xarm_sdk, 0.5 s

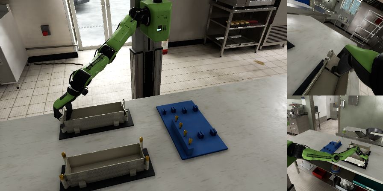R 519 -723 64, 16 -8 -98, -4 -100 8, 0, tips 14 39 124, 19 53 125, 4 52 125, -13 50 121. Base. Camera 1286 -664 712, -73 33 -60, 41 91 0
arm.set_servo_cartesian([518.7, -723.4, 64.2, 175.6, -9.5, -1.5])
arm.set_gripper_position(0)
arm.move_thumb(14.0, 39.4, 124.2)
arm.move_index(19.5, 52.7, 125.4)
arm.move_middle(4.4, 52.3, 124.6)
arm.move_ring(-12.9, 49.9, 121.2)
base.move(0.0, 0.0, 0.0)

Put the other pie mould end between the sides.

arm.set_servo_cartesian([518.3, -724.6, 52.4, 174.4, -10.3, -1.1])
arm.move_thumb(14.1, 56.6, 118.0)
arm.move_index(19.5, 39.2, 119.6)
arm.move_middle(4.5, 50.1, 123.5)
arm.move_ring(-11.9, 47.1, 120.5)
base.move(0.2, 0.0, 0.0)
